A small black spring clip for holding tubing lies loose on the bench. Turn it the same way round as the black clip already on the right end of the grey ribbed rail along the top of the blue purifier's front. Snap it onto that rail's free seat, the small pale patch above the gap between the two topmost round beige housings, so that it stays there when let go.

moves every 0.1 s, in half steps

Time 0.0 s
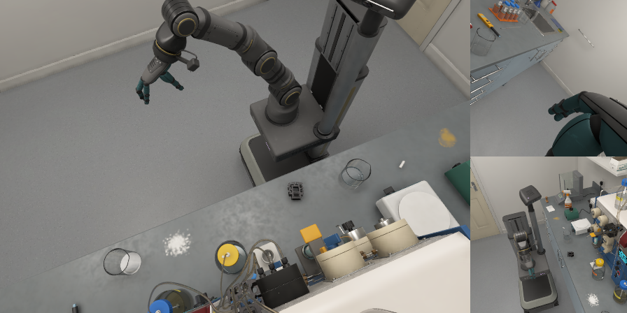C565 R441644363500600500407500464080t513490603i518589604m503590605e507657403

R498500501
R498504501e500504500
R498516501e500518500
R501534502e503532503
R501552502e513540509
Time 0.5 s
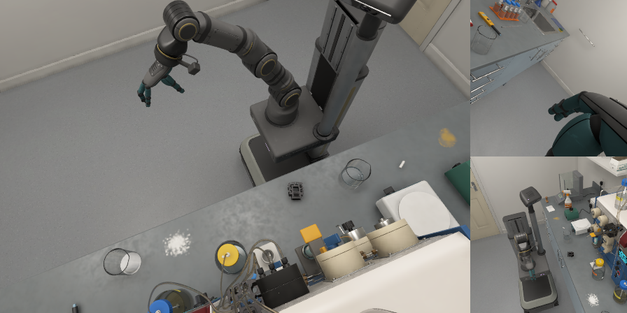C565 R441648363500600500407500464080t513490603i518589604m503590605e508659403

R501564502e524538516
R499560502e518542511
R499554502e508546506
R498548501e498550499
R500548500e498550499
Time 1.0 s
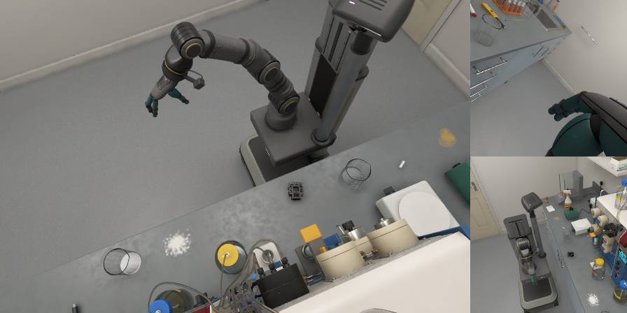C565 R441661363500600500407500464080t513490603i518589604m503590605e511669405

R500544500e492554494
R500534500e476560482
Re476542484
R498506501
hold
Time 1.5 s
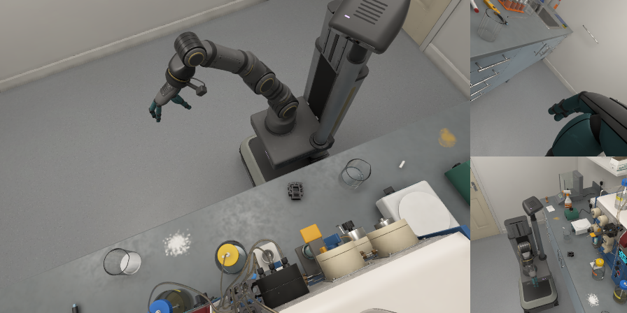C565 R441667363500600500407500464080t513490603i518589604m503590605e507680403

hold
hold
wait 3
Re505500490
hold
hold
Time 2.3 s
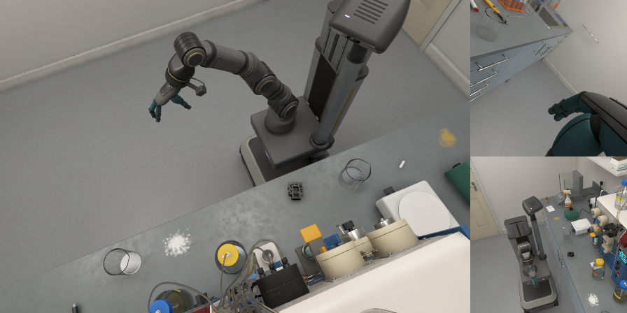C565 R441667363500600500407500464080t513490603i518589604m503590605e508679402

Re503500491
R504498499500502500500t500503501i500497501m500497500
R524494482496508501500t500505501i500495501m500491500
R546490467492516500500m500495500
R574492456487520500500t500505500i500495500m500495500
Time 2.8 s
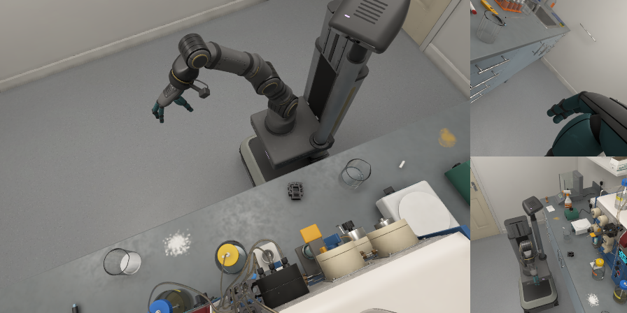C565 R445666360500600498405499468077t513494604i518584605m503583605e513678401

R593498455483520499500t500505500i500495500m500496500
R607504459477520501500t500515502i500491502m500494500
R612510462475520501500t500503500i500498500m500498500
R612514464473518500500t500515501i500491501m500496500
R613518465471518501500t500495499i500502499m500501500
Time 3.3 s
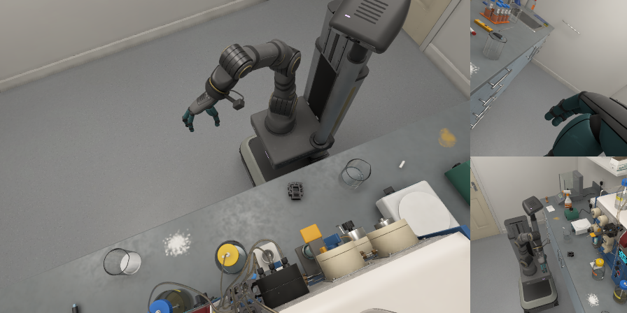C565 R468667350498598481401494484061t513504605i518577606m503579605e530672415

R613522467468516499500t500495499e523502576
R613526467468516499500e517506568
R613530467468514497500
R612532468468514497500
R612536468468514497500
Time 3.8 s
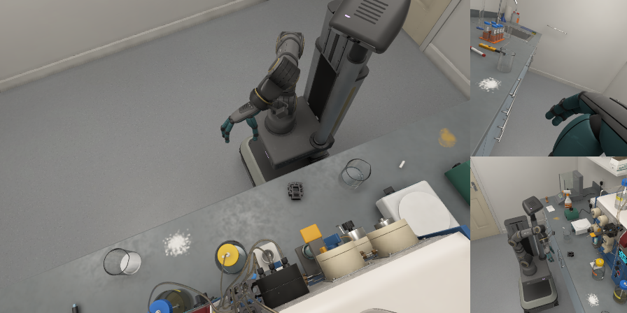C565 R495673341493591458400492498067t513499604i518579606m503580605e535674430

R607540467466514498500
R607546467466512498500
R603552466466512498500
R600558465465510496500
R595564462463508495500e506500498
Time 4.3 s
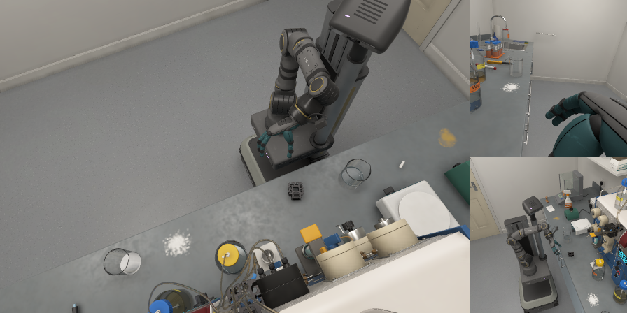C565 R519683332489576437401493510068t513499604i518579606m503580605e539675435

R588572460463508495500
R578576461465506494500
R559570467471504494500
R539554476480502496500
R519532486489500497500
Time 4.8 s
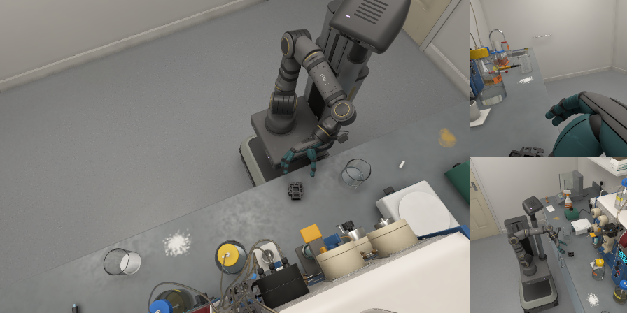C565 R536698323487559420401499515068t513499604i518579606m503580605e540674432

hold
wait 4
R496498501
hold
R496498499
hold
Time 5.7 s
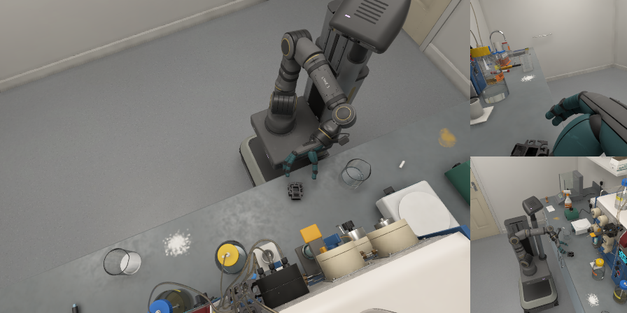C565 R536700323488557419401500515068t513499604i518579606m503580605e540674431

R496498501
hold
hold
R493504492500496500500
R487512479500488500500
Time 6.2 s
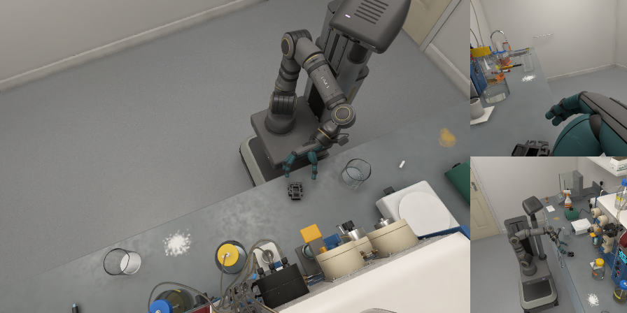C565 R536700322489557419401500513068t513499604i518579606m503580605e540674431

R482520468500480500500
R478522463500478500500
R483526472500482500500
R489530485
R494534495
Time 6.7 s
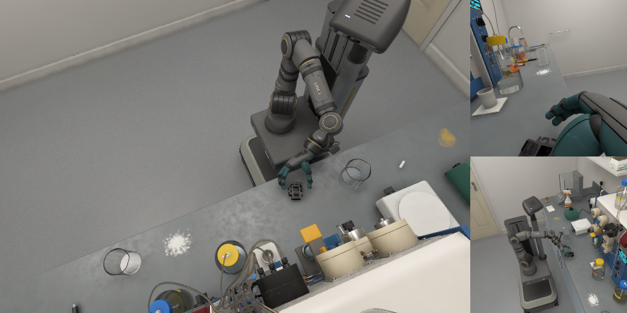C565 R533706316499558418400499501068t513499604i518579606m503580605e539674431

R498530501
R498524501
R500516500
R498512501
hold
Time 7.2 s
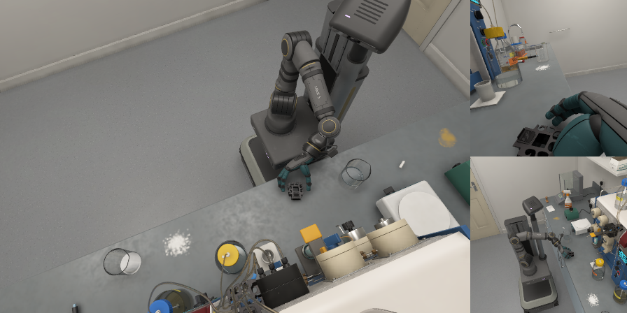C565 R533711315499558418400500501068t513499604i518579606m503580605e540674430

hold
R498498501
hold
Rt500502500m500499500
Rt500506500i500496500m500495500
R500500500
Rt500506500i500496500m500495500
Rt500506500i500496500m500495500
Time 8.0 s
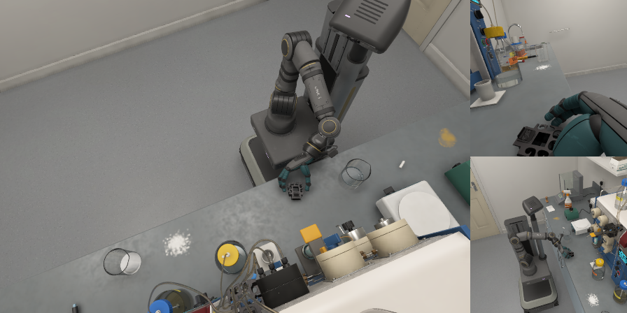C565 R533711315499558418400500501058t513504604i518575606m504575605e540674430

R500498500t500506500i500496500m500495500
Rt500505500i500496500m500495500
Rt500505500i500496500m500495500
Rt500505500i500496500m500495500
Ri500495500m500495500
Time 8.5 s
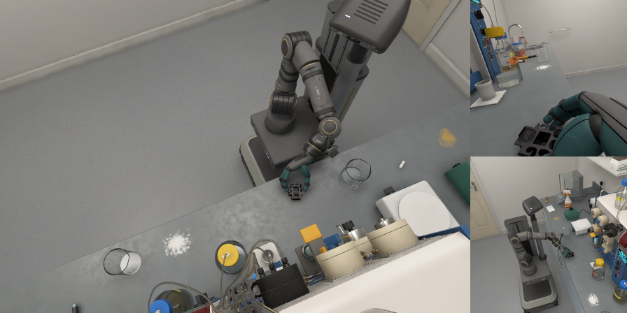C565 R534711315499558418400500501044t513512604i518570606m504568605e540674430

Rt500504500i500495500m500495500
Rt500499500i500500499m500495500
Ri500501500m500495500
Rm500495500
Rm500495500
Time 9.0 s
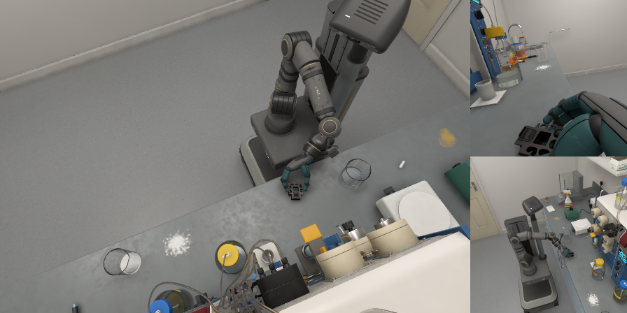C565 R534711315499558418400500501040t513512604i518569605m504560605e540674430

Rm500495500
Rm500495500
Rm500495500
Rm500495500
Rt500508499i500496499m500498499
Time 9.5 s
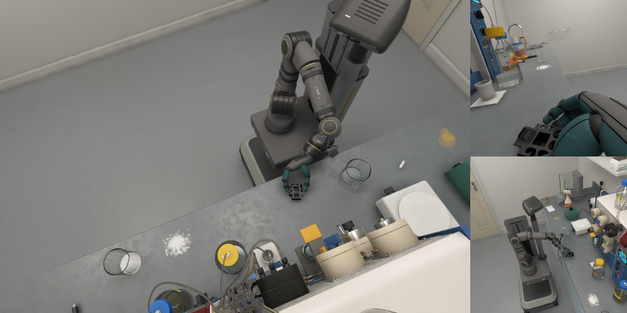C565 R534711315499558418400500501038t513511604i518569606m504554606e540674430

Rt501519497i500489499m500496498
R496496501t502529493i500483497m500493496
R496490501i499485497
R498480501t501517496i499484497m500491498
R498472501t500512497i499489498m501491498
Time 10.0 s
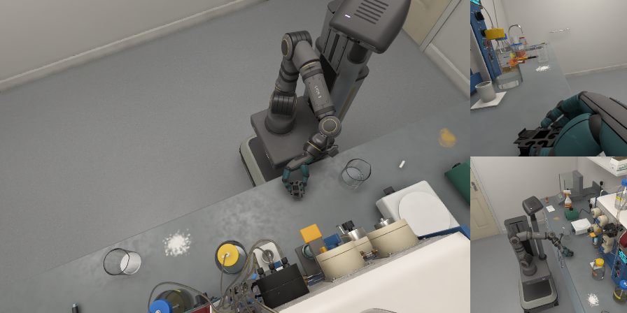C565 R533710315499557418400500501020t514524603i518561605m503552604e540674430

R498460501t500511497i499490498
R498452501
R498458501t500513496i499492498
R498476501
hold
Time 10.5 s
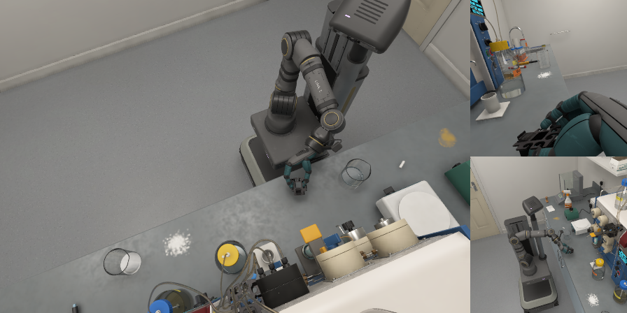C565 R534701315499558418400500501020t514522604i518559605m504550604e540674431

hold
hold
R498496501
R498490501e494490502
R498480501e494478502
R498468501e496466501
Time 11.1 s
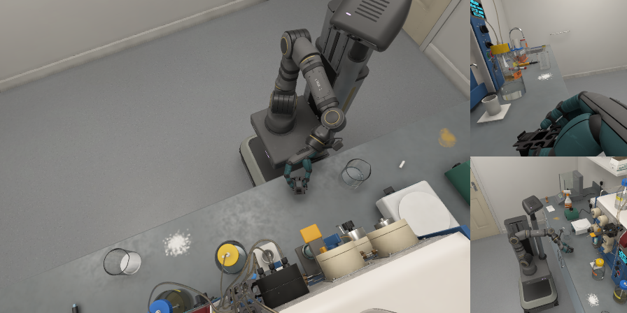C565 R534699315499557418400500501020t514522604i518559605m504550604e539673431

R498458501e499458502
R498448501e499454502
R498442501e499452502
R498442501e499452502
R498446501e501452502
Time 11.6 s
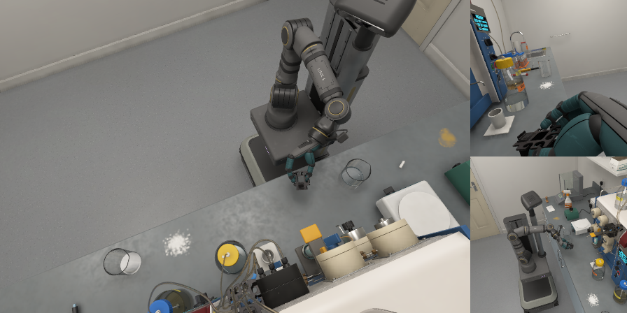C565 R534687315499557418400500501018t514523603i517558604m504550605e539662431

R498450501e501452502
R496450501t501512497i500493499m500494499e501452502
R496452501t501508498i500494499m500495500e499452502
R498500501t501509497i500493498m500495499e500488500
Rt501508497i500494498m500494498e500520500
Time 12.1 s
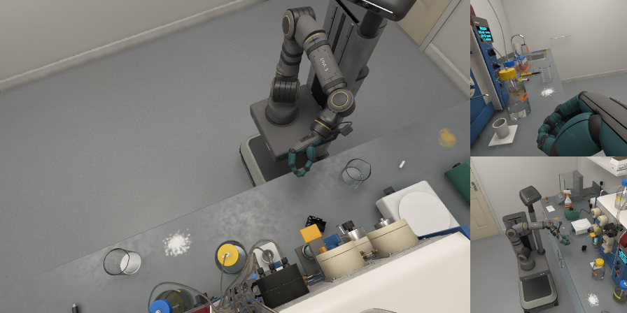C565 R534680315499558418400500501000t514539599i517548602m504540603e539652431

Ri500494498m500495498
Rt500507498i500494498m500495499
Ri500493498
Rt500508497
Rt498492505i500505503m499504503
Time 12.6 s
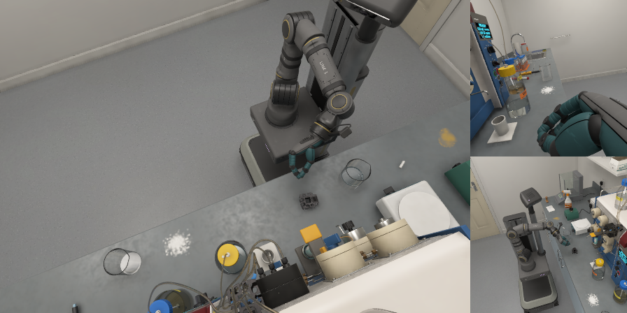C565 R534681315499557418400500501000t514540600i518548603m504537603e539656431

Rt498493505i500502503
Rt498494504i500501502
Rt499496502i500498501m500506501
R494498500502492501500t499490501i500504500m500513501
R491494499506482500500t500486500i500509500m500516500
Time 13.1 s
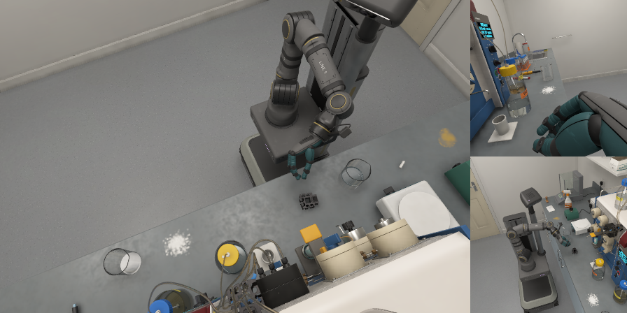C565 R533681315501558419400499498006t512530605i518551606m503548606e539656431

R487490498511472501500t500482500i500515499m500519500
R486488496515464500500t500481500i500517500m500519500
R486490494516460499500t500480500i500519500m500520500
R487490491516458499500t500482500i500517500m500518500
R489492491514458498500
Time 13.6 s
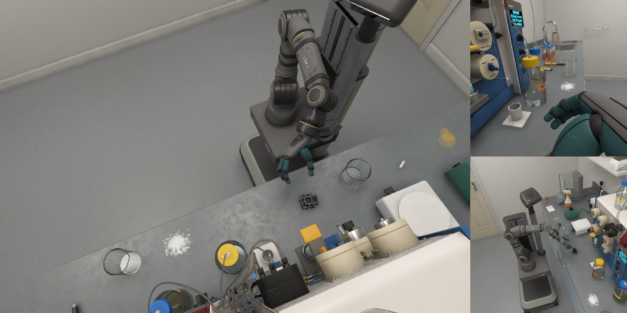C565 R532680314523567430405501470060t512503605i518576606m503576606e536657434

R491494490514458498500
R493498490513458496500
R492500488513458494500
R494502487512458492500
R496506487510458493500
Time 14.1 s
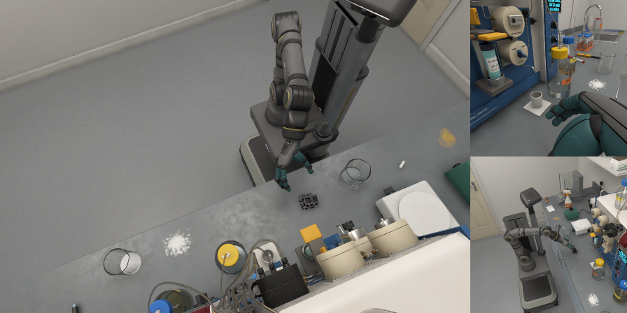C565 R531680312547572449420510441067t513499605i518579606m503579606e529656432

R498508486508458493500
R497510484508458491500
R499512484506458492500
R501516483505458490500
R504518484503458489500
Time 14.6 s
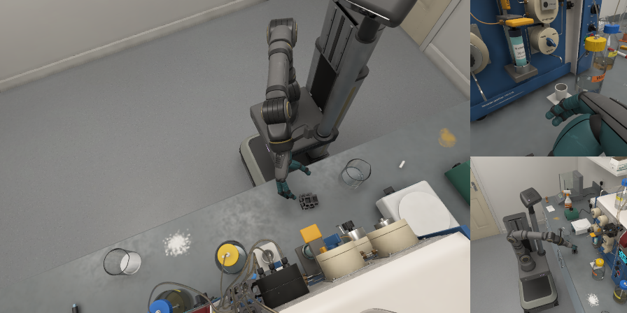C565 R532683309565570471444519419067t513499605i518579606m503579606e526655423

R504520484501458489500
R504522484499458490500
R504526484496458489500
R504530484492458488500
R504532484490458488500
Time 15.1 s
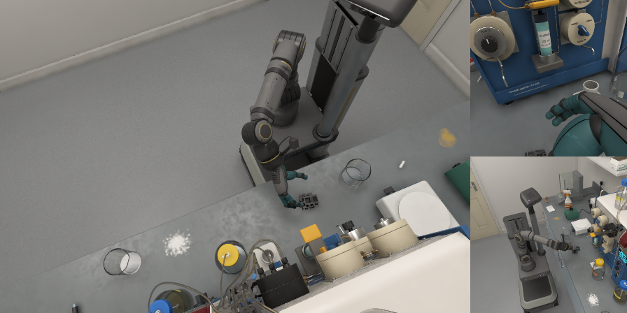C565 R534689306577564494475521405067t513499605i518579606m503579606e530655409

R504536486486458488500e532516419
R503540489484460488500
R501544491480462489500
R500548494478462490500
R499544496479468492500
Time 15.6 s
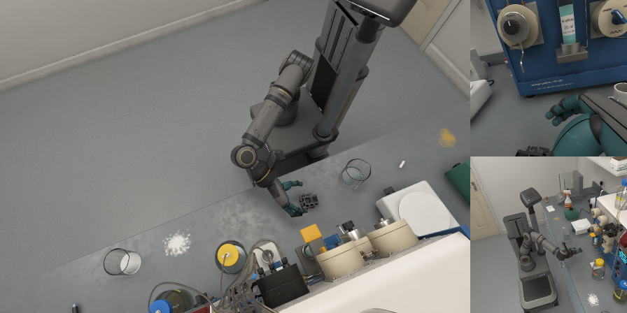C565 R535699304581558510507508401067t513499605i518579606m503579606e534660392

R496536501482476495500
R497522503487486498500
hold
R498502501498498499500
hold
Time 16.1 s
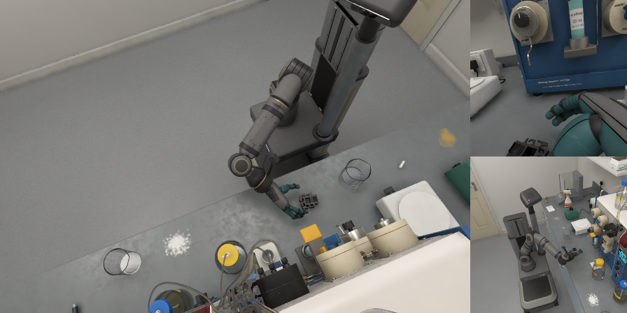C565 R534703304581558513516500401067t513499605i518579606m503579606e534662387

hold
R499498502
hold
R507500504
R530508508
R545516511
R536524510
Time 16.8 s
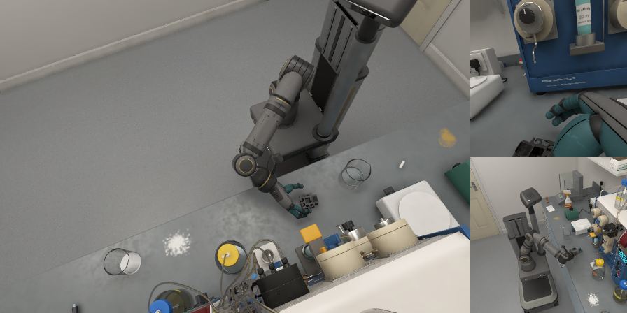C565 R539704304581557513516500401067t513499605i518579606m503579606e535661389

R516530505
R501530502
R498528501
R498520501
R498512501
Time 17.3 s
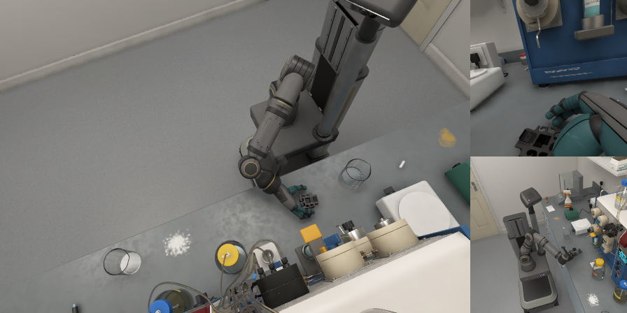C565 R541711305581557513516500401067t513499605i518579606m503579606e535661388

R498506501
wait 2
R499498502
hold
Rt500502500i500497500m500497500
R499498502t500503500i500496500m500496500
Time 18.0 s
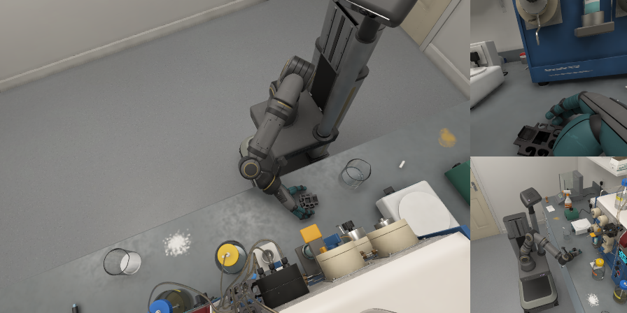C565 R541711305581557513516500401065t513500605i518578606m503578606e535661388

Rt500503500i500496500m500495500
Rt500503500i500496500m500495500
R499498502t500503500i500496500m500495500
Rt500503500i500496500m500495500
Rt500503500i500496500m500495500
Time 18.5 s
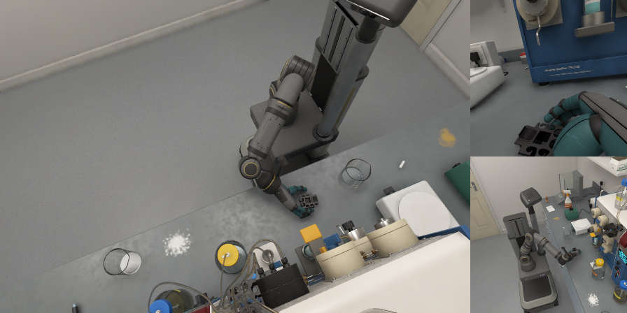C565 R541711305581557513516500401054t513504605i518572606m503571606e535661388

Rt500503500i500496500m500495500
Rt500503500i500496500m500495500
Rt500503500i500495500m500495500
Rt500503500i500495500m500494500
Rt500503500i500495500m500494500
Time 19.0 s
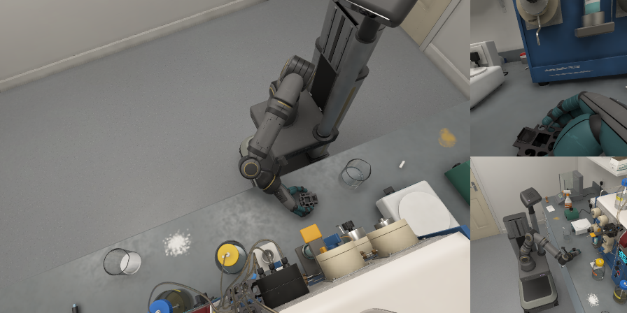C565 R541711305581557513516500401043t513508605i518565606m503563606e535661388

Rt500503500i500495500m500494500
Rt500499500i500499500m500494500
Rm500494500
Rm500494500
Rm500494500
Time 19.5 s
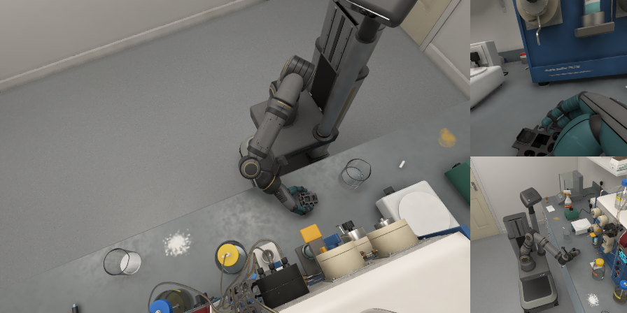C565 R541711305581557513516500401039t513507605i518564606m503554606e535661388

Rm500494500
Rm500494500
Rm500494500
R498496501t500508499i500494499m500497498
R498492501t501519498i500488498m500495497
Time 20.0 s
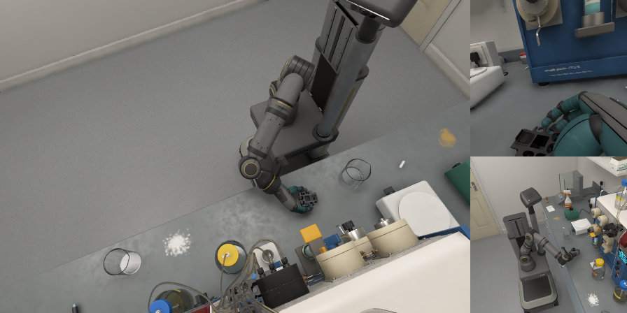C565 R541711305581557513516500401034t513509605i518562605m503549606e535661388

R498484501t502529494i500482495m501493495
R499474502m501493496
R499464502t501519496i499490497m501494497
R499454502t501515497i499492498m500496498e504494513
R499452502
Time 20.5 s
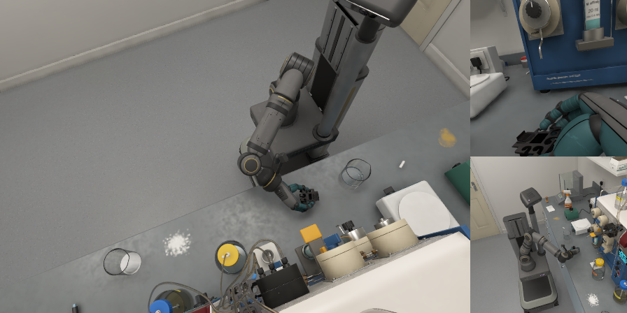C565 R541704305581558513516500401028t513512604i518558605m504548604e535660390

hold
R498484501t501517497i499490498m500493499
Rt500507499i500497500m500490498
Rt500509499i500496500m501489497
Rt500512497i500495499m501488495
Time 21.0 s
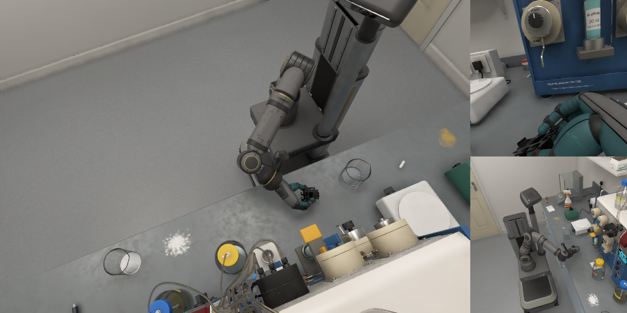C565 R541701305581557513516500401016t514519604i518549604m503546605e535660391

R499498502t499515496
R499490502500502500500t500519495i499493498m501486495e501490502
R499476502t499520494e501478502
R498462501t499520494m502484493e500462500
R498448501t499520494i500493498m504482492e498454501
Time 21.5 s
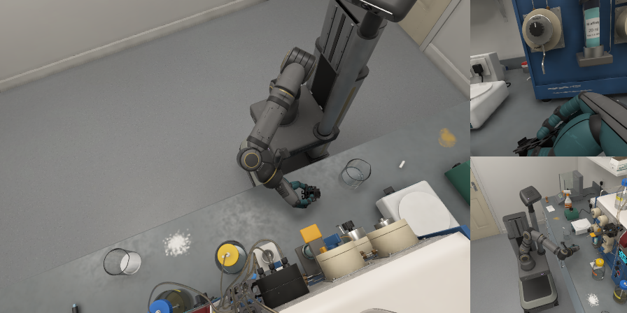C565 R541696305581557512515500401010t514521604i517543602m502546607e535657392

R499440502t499521494i500493498m504481491e499450502
R499442502i500494498e499450502
R499444502t499523493i499496499m502481490e500450500
R498448501t499524492i499498499e499450498
R498450501t499525492m502481489e499450498
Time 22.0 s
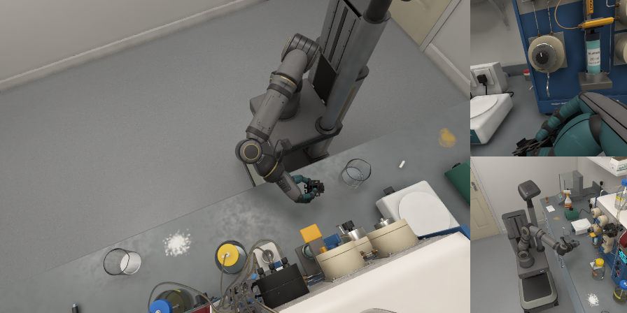C565 R541684305581558512515500401009t514520604i517540602m502545608e535645392

R499452502m503481489e499450498
R499450502e500450500
R499450502e499452498
R498450501e499452498
R498450501t498526491i500497499m503480488e499452498
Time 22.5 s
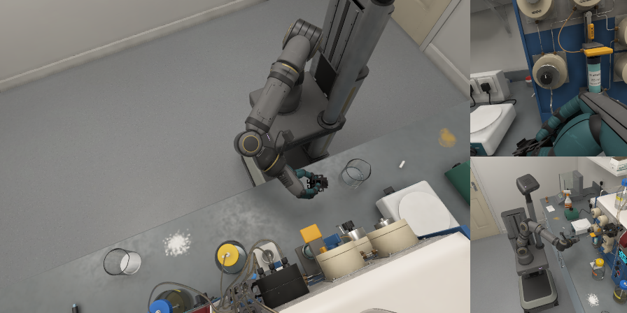C565 R541673305581557512515500401010t514520604i517540602m502545608e535634392

R498452501e499452498
R499458502m503479487e499452498
R497470503t498527490i500496498m503478486e501460496
hold
hold
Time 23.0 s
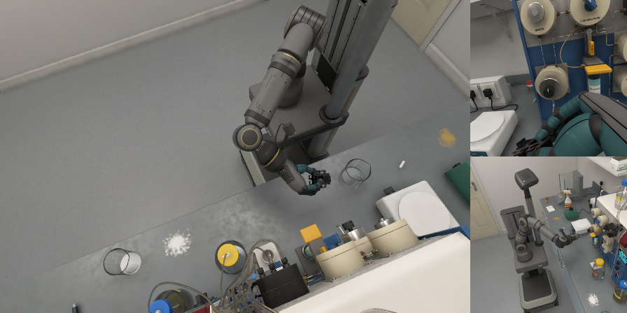C565 R541666305581557512515500401009t514520604i517539602m503545608e535624392

hold
Ri500498499
hold
hold
R497478509496508499500
R493454517492518500500t497527491
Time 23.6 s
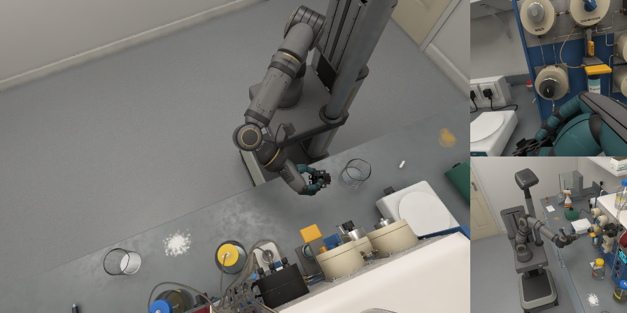C565 R541665305581558511514500401009t514520604i518540602m503545608e535624393

R491432526486530502500
R490422528484534503500
R490418530482536501500
R492418530482536501500
R498418528480536502500
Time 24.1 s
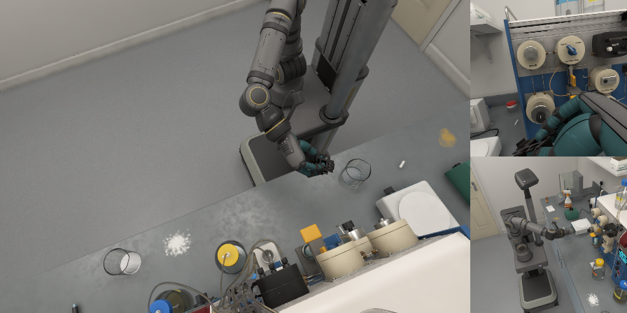C565 R540648310580558483488487401010t514520605i518540602m503545608e525619419

R502418527480538502500
R506422519478538503500t497527490i499499499m503477485
R511428509477536501500
R517438493477534499500
R520446475477534494500
